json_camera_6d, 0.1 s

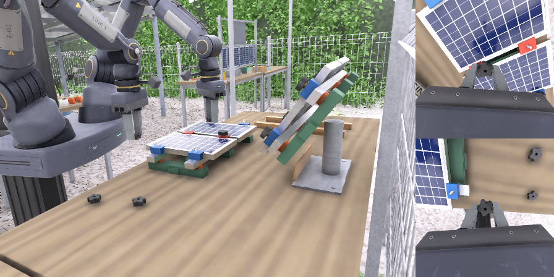R -208 -15 875, 5 96 28, -34 28 -90, 31. L 13 -70 1017, 5 96 28, -49 -22 84, 31. Base. Camera 362, -5 -96 -29
{"right": {"position": [-0.208, -0.015, 0.875], "rotation": [0.940, 0.047, -0.337, -0.336, 0.282, -0.898], "gripper": 0.031}, "left": {"position": [0.013, -0.070, 1.017], "rotation": [-0.872, 0.180, -0.456, -0.487, -0.224, 0.844], "gripper": 0.031}, "base": [0.000, 0.000, 0.000]}

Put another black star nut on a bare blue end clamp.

{"right": {"position": [-0.180, -0.046, 0.907], "rotation": [0.995, -0.026, -0.101, -0.090, 0.286, -0.954], "gripper": 0.000}, "left": {"position": [0.052, -0.094, 1.059], "rotation": [-0.659, 0.253, -0.709, -0.750, -0.151, 0.644], "gripper": 0.000}, "base": [0.000, 0.000, 0.000]}
